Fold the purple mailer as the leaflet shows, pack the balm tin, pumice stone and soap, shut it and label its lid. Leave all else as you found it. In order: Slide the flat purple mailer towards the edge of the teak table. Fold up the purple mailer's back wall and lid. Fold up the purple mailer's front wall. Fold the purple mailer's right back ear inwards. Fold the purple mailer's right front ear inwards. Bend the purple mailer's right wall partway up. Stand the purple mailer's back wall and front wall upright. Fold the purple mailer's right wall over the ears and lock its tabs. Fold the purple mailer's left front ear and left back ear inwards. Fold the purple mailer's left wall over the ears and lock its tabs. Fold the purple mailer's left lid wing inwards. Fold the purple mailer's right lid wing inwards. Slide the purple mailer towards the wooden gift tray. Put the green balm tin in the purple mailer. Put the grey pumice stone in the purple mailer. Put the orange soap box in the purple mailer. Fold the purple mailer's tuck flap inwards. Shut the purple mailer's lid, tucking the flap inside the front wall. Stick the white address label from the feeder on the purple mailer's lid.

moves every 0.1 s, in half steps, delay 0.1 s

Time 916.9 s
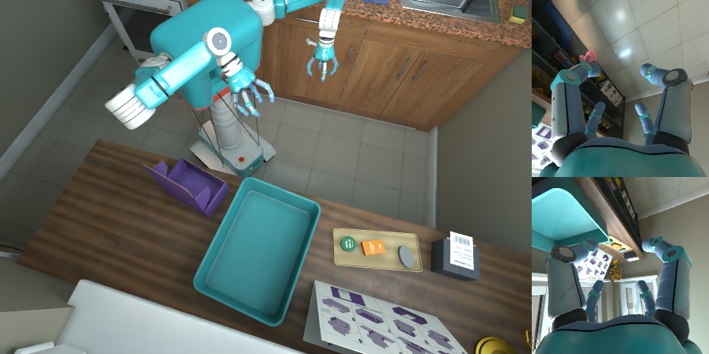C565 R500663387553577463585449517081t500453623i546500623m500547623r453500623e415638364 L563704469504598483498517599074t500543623i543500623m500457624r457500623e575661549

B569534502
R500498500 B567533502
B563533501
B558533499
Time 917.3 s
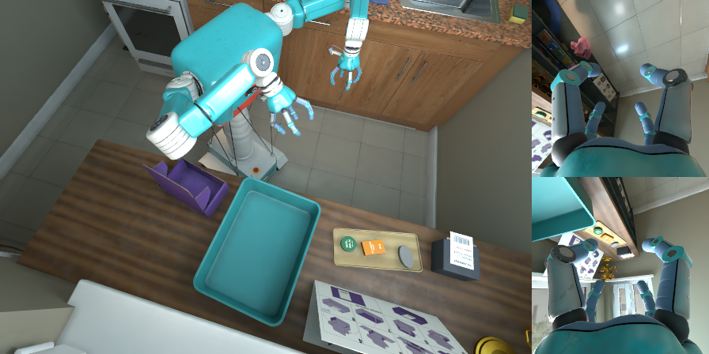C565 R526663372555577467583450522081t500453623i546500623m500547623r453500623e438638347 L584704459505598483492517598074t500543623i543500623m500457624r457500623e588661540

B552533496
B545533493
B536533490
B526534487
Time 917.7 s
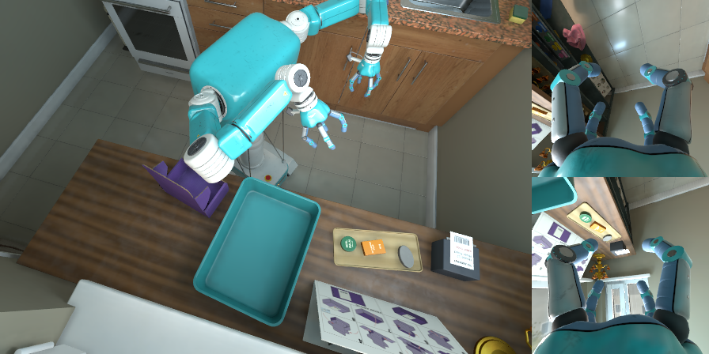C565 R549663361557577470582450527081t500453623i546500623m500547623r453500623e467638328 L603704451506598484486517598074t500543623i543500623m500457624r457500623e604661531

B516534484
B507534480
B500534475
B498534473
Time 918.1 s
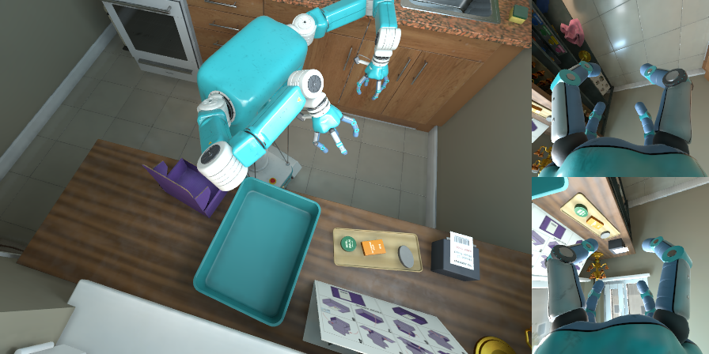C565 R552663358557577469582450526081t500453623i546500623m500547623r453500623e472638325 L607704447506598484487517598074t500543623i543500623m500457624r457500623e608661529

R496498498 B497532483
B498531479
B498531471
B498530462
